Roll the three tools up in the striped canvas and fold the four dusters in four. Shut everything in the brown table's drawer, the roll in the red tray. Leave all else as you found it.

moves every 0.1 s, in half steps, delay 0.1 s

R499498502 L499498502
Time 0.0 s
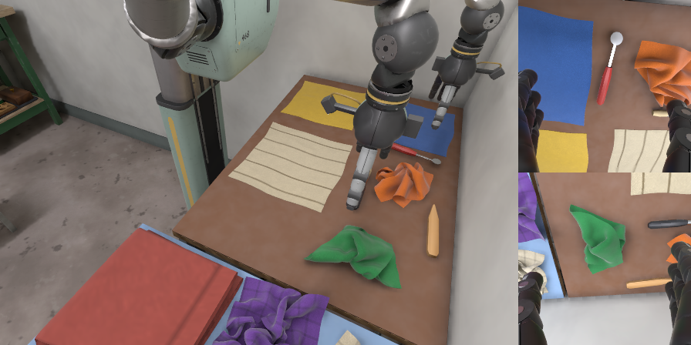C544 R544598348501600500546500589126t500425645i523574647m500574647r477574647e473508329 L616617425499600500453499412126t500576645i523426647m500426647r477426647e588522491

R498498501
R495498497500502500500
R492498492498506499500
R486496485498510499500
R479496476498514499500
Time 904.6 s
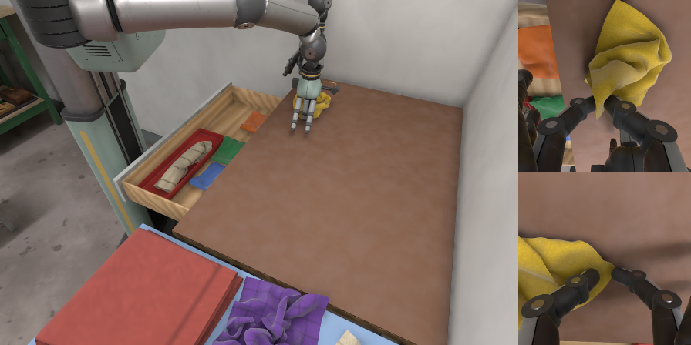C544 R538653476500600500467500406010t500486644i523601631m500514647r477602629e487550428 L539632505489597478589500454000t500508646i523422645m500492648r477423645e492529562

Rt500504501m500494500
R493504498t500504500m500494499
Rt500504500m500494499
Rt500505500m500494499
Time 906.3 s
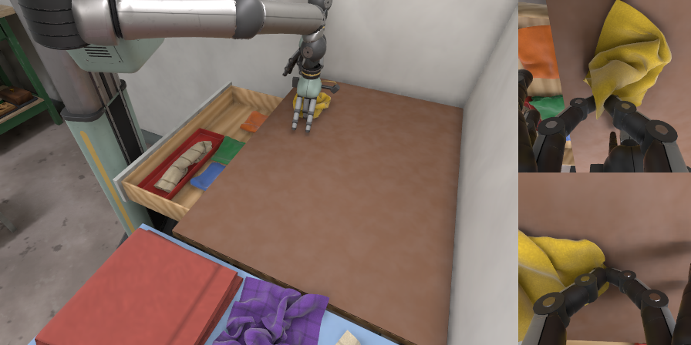C544 R538653477501600500467500406000t500494645i523589640m500505648r477589640e486557429 L539632505489597478589500454000t500508646i523422645m500492648r477423645e492529562

Rr500498501
Ri500498501r500497502
Ri500497502r500496502
Ri500496502
R494502493r500499501
R494496493i500499501r500498501
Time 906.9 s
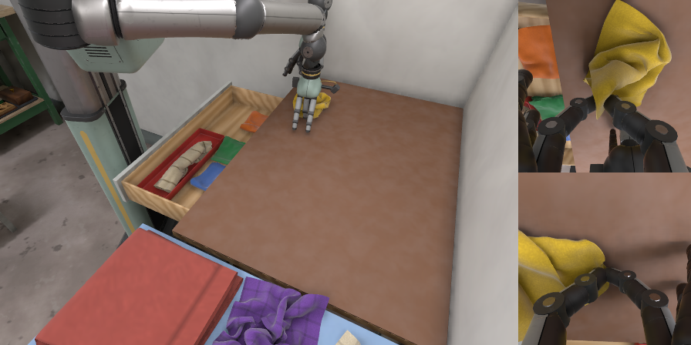C544 R538653477500600500467500406000t500494645i523585642m500505648r477584643e486557429 L539632505489597478589500454000t500508646i523422645m500492648r477423645e492529562

R496488493i500498501
R496480493500504500500r500501499e502484499
R496478493500506500500i500501499r500500499e501482498
R496480493500508500500i500500499r500499500
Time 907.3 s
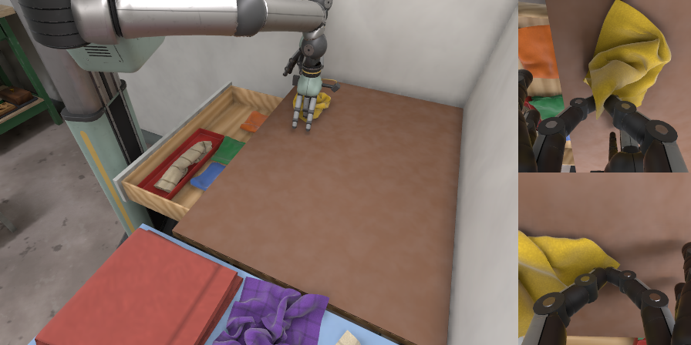C544 R538650475500600500465500406000t500494645i523582644m500505648r477583643e487555428 L540632505489597478589500454000t500508646i523422645m500492648r477423645e492529562

R494484491500508500500i500499500r500497501
R496484491500508500500i500497501r500495502
R496486493500510500500t500501499i500499500m500496498r500499500
R494488493500510500500i500508495r500509495
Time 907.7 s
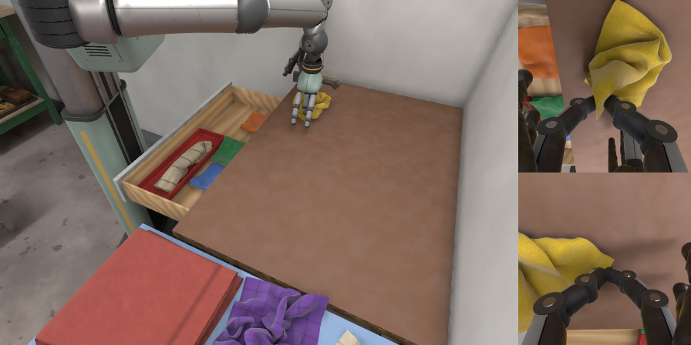C544 R538647474500600500459500409000t500494645i523581643m500505648r477580644e488552425 L539632505489597478589500454000t500508646i523422645m500492648r477423645e492529562

R494490493500508500500t500502499i500514492m500495497r500515492e501492502
R496494493500506500500t500505498i500511494m500492496r500512494e499490504
Rt500503499i500506496m500495497r500506496e498496507
Rt500504499i500503498m500494498r500504497
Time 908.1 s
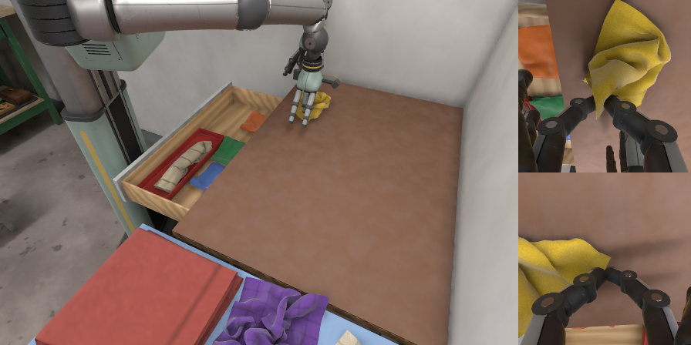C544 R537646473500600500454500411000t500493645i523593637m500506648r477594637e489550424 L539632505489597478589500454000t500508646i523422645m500492648r477423645e492528562

Rt500503499i500503498r500505496
Rm500494497
Rt500502499i500502499m500495498
Ri500502498m500496498r500503497
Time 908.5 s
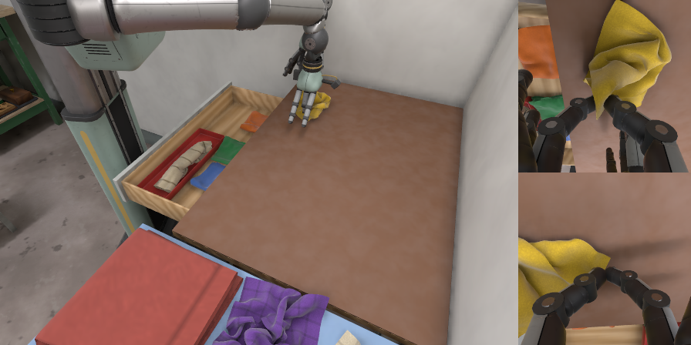C544 R537646473500600500454500411000t500493645i523596635m500507648r477598634e489550424 L539632505489597478589500454000t500508646i523422645m500492648r477423645e493528562

Ri500503498m500495498r500502498
R495498497i500503498
hold
Rr500503498
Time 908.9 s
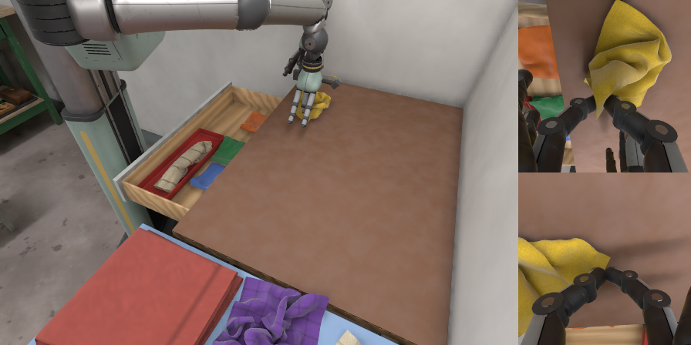C544 R537646473500600500454500411000t500493645i523598634m500507648r477597634e489550423 L539632505489597478589500454000t500508646i523422645m500492648r477423645e493528562

Rt500502498i500501499
Ri500499501
Rm500495497r500501499
R495498497t500503499i500498502m500494497r500499501
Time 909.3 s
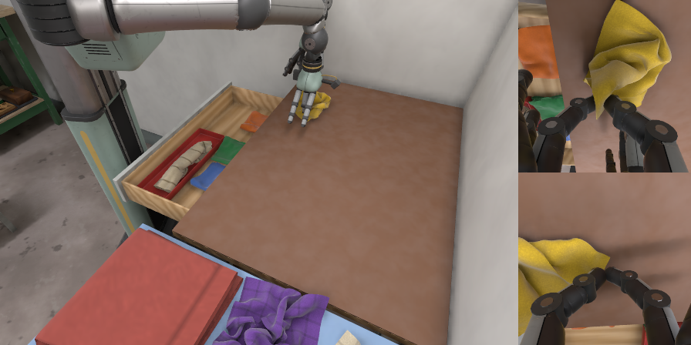C544 R537646473500600500454500411000t500493645i523599632m500507648r477599632e489550423 L539632505489597478589500454000t500508646i523422645m500492648r477423645e492528562

Rt500503499m500494497r500497502
Ri500498501r500496503
Ri500499501r500497502
Rr500496503
Ri500497502r500496503
Ri500499501r500496503
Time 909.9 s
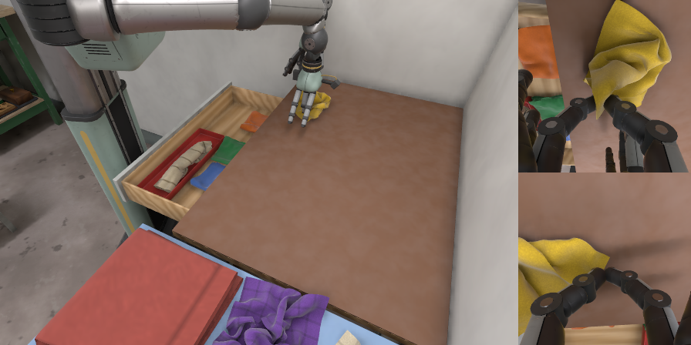C544 R537646473500600500454500411000t500493645i523597634m500507647r477594636e489550423 L539632505489597478589500454000t500508646i523422645m500492648r477423645e492528562

Rm500495497
Rt500502498i500499501
Ri500500499m500495498
Rm500495498
Rt500502499i500501499
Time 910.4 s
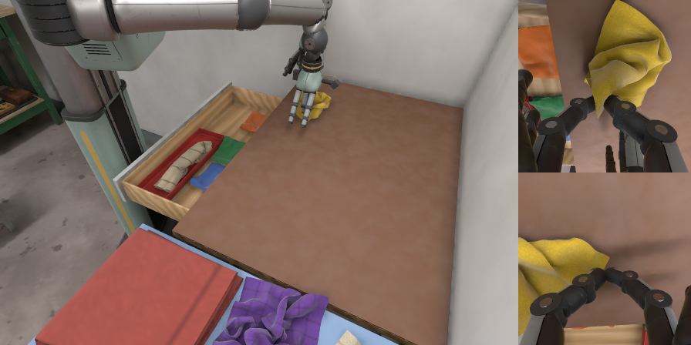C544 R537646473500600500454500411000t500493644i523595636m500507647r477591638e489550423 L539632505489597478589500454000t500508646i523422645m500492648r477423645e492528562

hold
hold
hold
hold
hold
Rt500502499
Rm500496498
hold
hold
hold
hold
hold
hold
hold
hold
hold
hold
hold
Rt500501499
hold
hold
hold
hold
hold
hold
hold
hold
hold
hold
hold
hold
hold
Rt500502499
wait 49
R496498499499498496500t500500499i500504497m500498499
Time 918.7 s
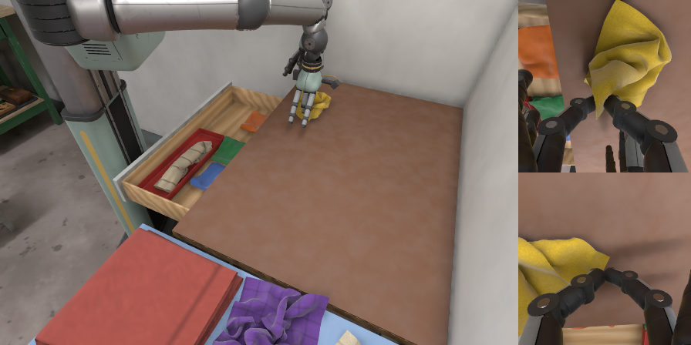C544 R537646473500600500454500411000t500492644i523593637m500506646r477591638e489550423 L539632505489597478589500454000t500508646i523422645m500492648r477423645e492528562

R496498501498496492500t500492501m500507501r500504497
R497498503497494490500t500482501i500504497m500518501r500509493
R497498503496492491500t500479501i500504496m500522501r500511491
R497498505496492491500i500504496m500517500
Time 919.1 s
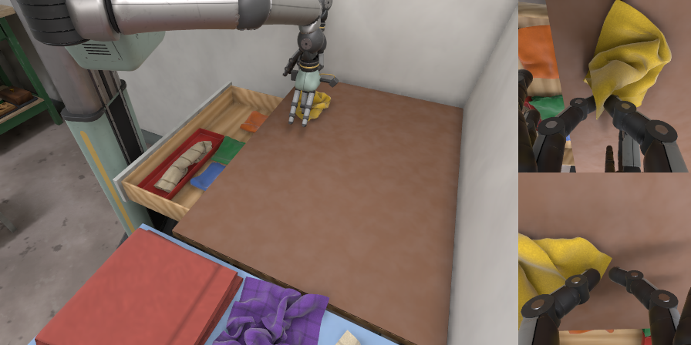C544 R537646474505600498457501410015t500483644i523597634m500515647r477596634e489549422 L539632505489597478589500454000t500508646i523422645m500492648r477423645e492528562

R498498509497492490500t500491500m500508499
R500500508497494490500t500497500
R500500508496494491500
R501500510496492491500t500501500m500499500
